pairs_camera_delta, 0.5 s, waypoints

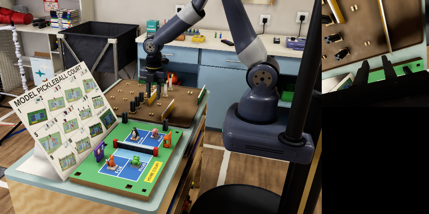R -31 -48 1307, -1 90 44, 95 15 -28, 32. Base. Camera 656, 1 -90 -44

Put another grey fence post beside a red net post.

position x=-62 y=-49 z=+148 rotation rx=+0.4 ry=-0.8 rz=-0.5 | base forward=+0 left=+0 turn_left=+0.0
